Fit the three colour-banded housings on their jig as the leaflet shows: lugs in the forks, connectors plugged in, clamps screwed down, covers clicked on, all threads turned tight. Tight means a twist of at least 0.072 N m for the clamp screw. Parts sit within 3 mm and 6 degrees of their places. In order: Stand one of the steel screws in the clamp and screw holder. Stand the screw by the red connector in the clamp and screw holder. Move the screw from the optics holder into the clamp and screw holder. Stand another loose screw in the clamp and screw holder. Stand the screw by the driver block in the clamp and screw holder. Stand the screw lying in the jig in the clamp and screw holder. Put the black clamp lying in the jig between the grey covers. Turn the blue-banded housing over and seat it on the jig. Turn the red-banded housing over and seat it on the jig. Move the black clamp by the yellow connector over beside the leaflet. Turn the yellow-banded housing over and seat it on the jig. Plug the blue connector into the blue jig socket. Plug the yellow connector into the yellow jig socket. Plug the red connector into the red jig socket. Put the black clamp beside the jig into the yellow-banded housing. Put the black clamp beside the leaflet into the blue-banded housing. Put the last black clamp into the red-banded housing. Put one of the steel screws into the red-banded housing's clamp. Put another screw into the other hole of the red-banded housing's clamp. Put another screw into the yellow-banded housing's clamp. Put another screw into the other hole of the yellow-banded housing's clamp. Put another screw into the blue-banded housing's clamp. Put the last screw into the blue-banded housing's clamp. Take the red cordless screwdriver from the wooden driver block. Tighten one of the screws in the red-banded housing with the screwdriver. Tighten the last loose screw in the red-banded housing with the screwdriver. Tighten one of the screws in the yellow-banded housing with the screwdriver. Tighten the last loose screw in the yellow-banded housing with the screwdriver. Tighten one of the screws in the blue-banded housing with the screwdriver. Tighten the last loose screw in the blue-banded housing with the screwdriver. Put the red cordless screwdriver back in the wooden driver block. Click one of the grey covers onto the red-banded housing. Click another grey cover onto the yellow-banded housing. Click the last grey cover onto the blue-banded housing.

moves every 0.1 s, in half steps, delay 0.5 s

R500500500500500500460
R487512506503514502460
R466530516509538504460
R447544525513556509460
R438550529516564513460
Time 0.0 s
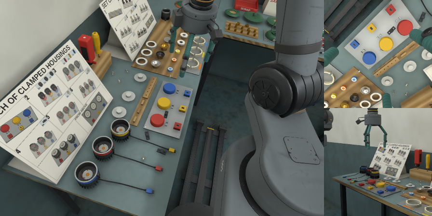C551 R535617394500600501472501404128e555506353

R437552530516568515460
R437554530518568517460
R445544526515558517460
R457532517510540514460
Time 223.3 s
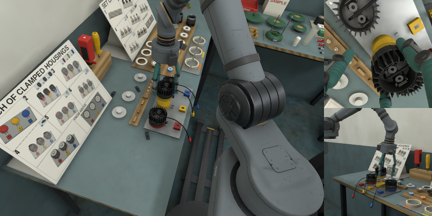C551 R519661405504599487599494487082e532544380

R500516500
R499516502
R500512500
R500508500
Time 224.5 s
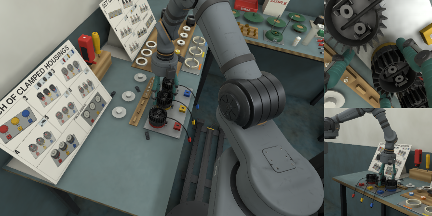C551 R520675406504599487599494486082e530553384

hold
hold
hold
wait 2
R500488500
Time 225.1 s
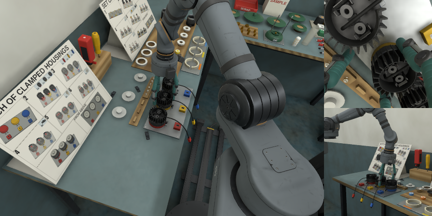C551 R520675406504599487599494486083e530554385

R500470500
R501454498
R500448500
R500452500
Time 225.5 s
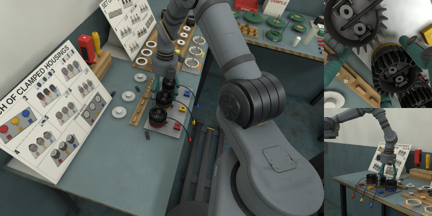C551 R520676406503599487599495486094e530554385

R498458499
R498470499
R500486500
hold
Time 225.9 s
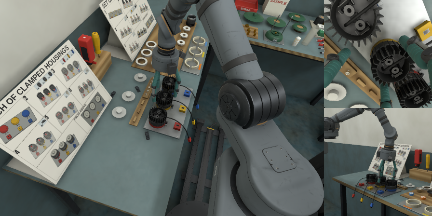C551 R520667406503599487599495486094e532547382

hold
hold
R500496500
R500484500e500486500
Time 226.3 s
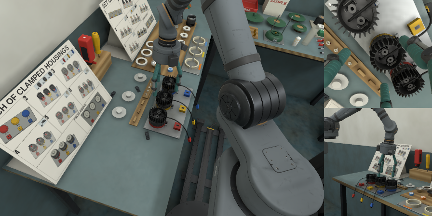C551 R520660405503599487599495486094e533543379

R500468500e500470500
R500456500e501458498
R500452500e499456497
R500458500e500458500
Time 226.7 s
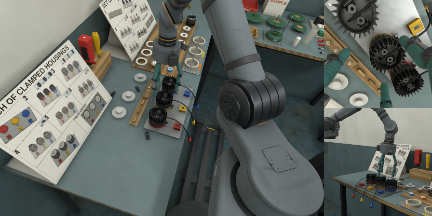C551 R520660406503599487599495486094e533543379

R498458499e500458500
R500458500e500458500
R500458500e500458500
R500462500e499460502
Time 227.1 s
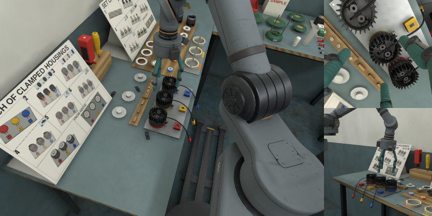C551 R520651406503599487599495486094e533535379

R500472500e497466505
R500486500e498482503
Re499496502
hold
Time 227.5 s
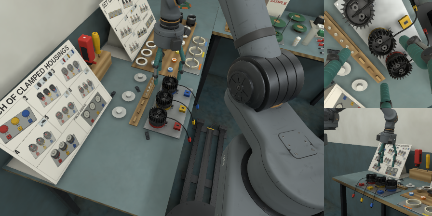C551 R520642405503599487599495486094e533525379

hold
R500500500500500500460
R500500500500500500460
R500500500500500500460
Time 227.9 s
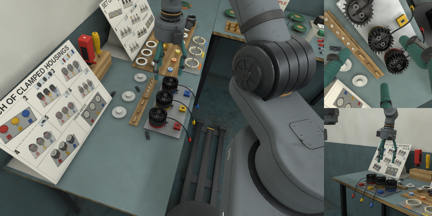C551 R520638405503599487599495486094e533521379

R500500500500500500460
R500500500500500500460
R500500500500500500460
R500498500500500500467
hold
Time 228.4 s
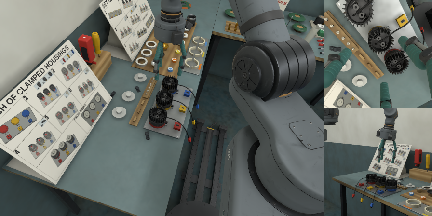C551 R520638406503599487599495486088e533521379

hold
hold
hold
hold
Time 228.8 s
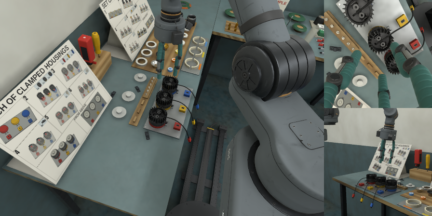C551 R520638406503599487599495486049e533521379

hold
hold
R502502501
R516506508502500497500
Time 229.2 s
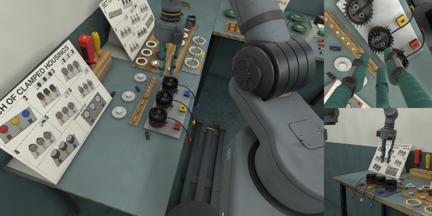C551 R520638405503599487599495486030e533521379

R542514520505502492500
R573524534510506488500
R602532545514508483500
R621536553518508480500
R632540558521506483500e561526531
R636546556522506485500e572530533
R633550549521506490500e577534532
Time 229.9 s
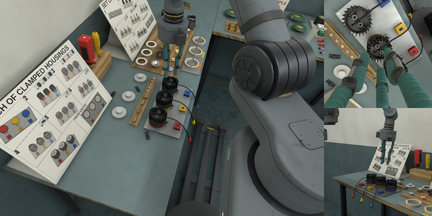C551 R528641410509599491598490484030e535522381

R620554536518504498500e579532528
R602558517516502505500e584534524
R580560498509500511500
R562560479504502519500
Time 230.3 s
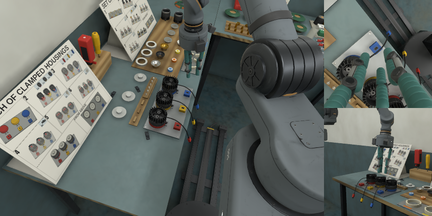C551 R556650421521598503595481476030e548528388

R544558459499502523500
R526552445493502524500
R515542438491504525500
R507532438489504524500
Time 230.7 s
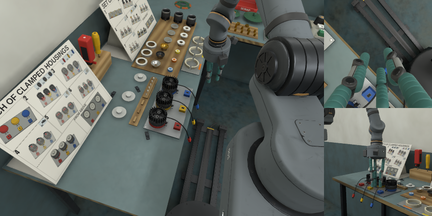C551 R579663425518598512595486473030e566536394

R502524446488502518500
R499516458490502512500
R498508474493502507500
hold
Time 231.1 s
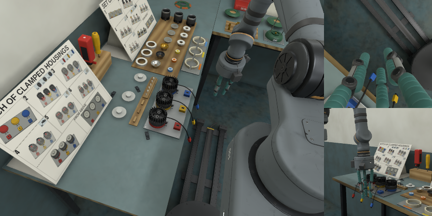C551 R586674414501600508596502471030e583543395

hold
hold
R496502502500500500500
R477510506
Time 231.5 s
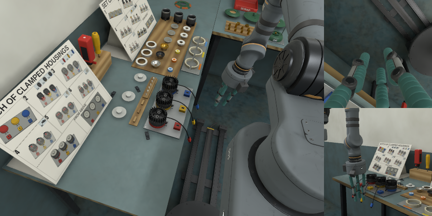C551 R586678406491600503595509469030e590546395

R453518512
R435524519
R427528524
R436524520
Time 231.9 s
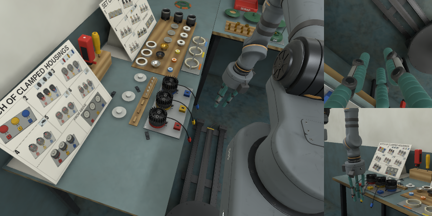C551 R586678405490600502594510468030e590546395

R454516515
R477508509
hold
hold
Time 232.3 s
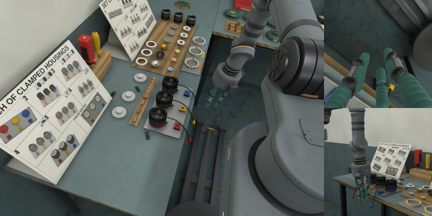C551 R573683409490600502594510468030e579552397

hold
hold
R501514503
R501528503
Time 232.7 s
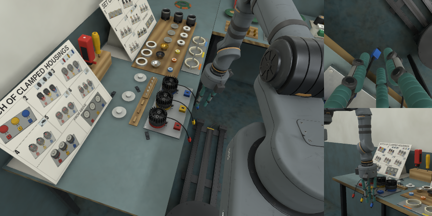C551 R566686410491600502594510468030e573554398

R501532503498500499500
R499526504
R501514503
R499504502500500500478
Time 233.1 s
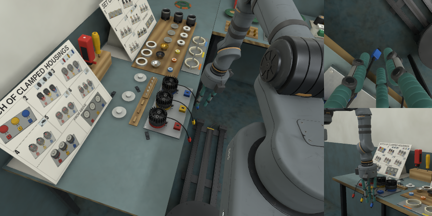C551 R567686411490599503594510468030e573554398

R501502503
hold
R500502500
hold
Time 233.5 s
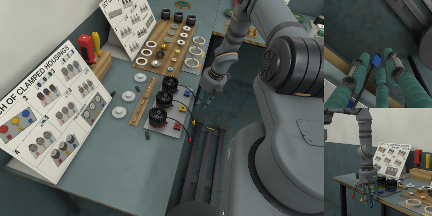C551 R567692411491600502594509468030e573561398

hold
hold
hold
hold
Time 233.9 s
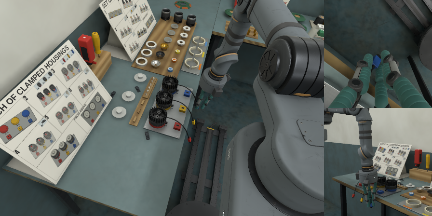C551 R567693411491600502594509468017e573561398

hold
hold
hold
hold
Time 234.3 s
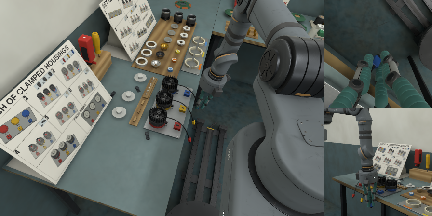C551 R567693411491600502594509468016e573561398

hold
R502474501
R502446501500502500500
R499440497502510501500
R494450494503516502500
R492456495505520503500e492456487
R491462496509528504500e487464477
R486468496511536505500
R488470497511540505500
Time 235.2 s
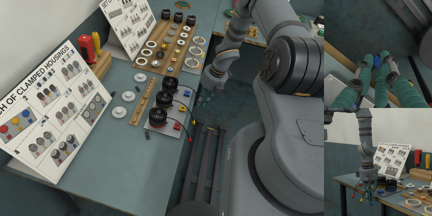C551 R567685412491600503594510467016e573553398

R488472500513548506500
R483472501514558507500e469480453
R479474503517566507500
R477480502519570508500
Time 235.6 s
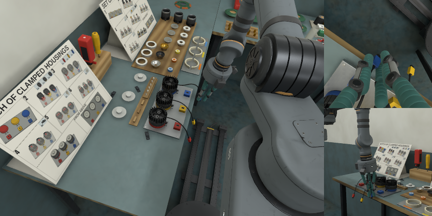C551 R565677412489599508588514454016e571546395

R477486502521570509500
R476490503519568508500
R474494507519570508500
R470498509519570508500
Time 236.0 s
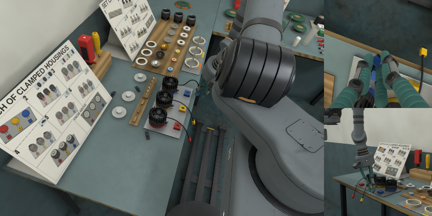C551 R561670411490596525560525424016e564540383

R468510508517560507500
R468526508511540505500
R477530506507522504500
hold
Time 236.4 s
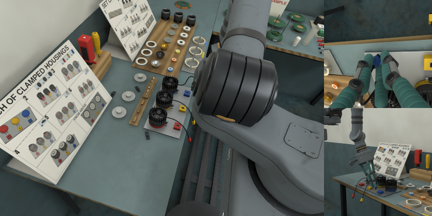C551 R557667412499592540519539410016e555541376

hold
R499500502500500500500
R497500501
hold
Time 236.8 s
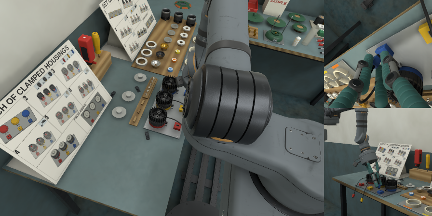C551 R550669413513587548479549416016e540546371

R500500500
hold
hold
hold
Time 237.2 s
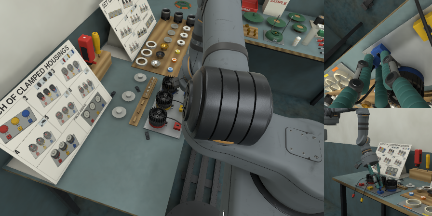C551 R549671414514586548475550417016e538549371

hold
hold
hold
R501500503
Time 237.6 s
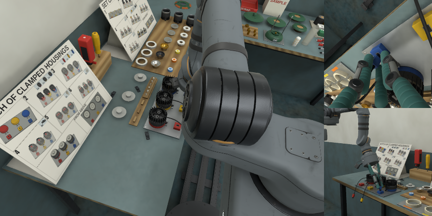C551 R549671414514586548475550417016e538549371

R501502503
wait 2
R500502500
R500504500
R500506500
R500508500
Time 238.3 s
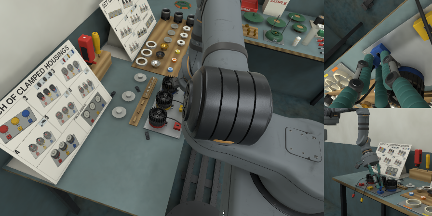C551 R549671414514586548475550417016e538549372

R500510500
R500512500
R500516500
R500518500
hold
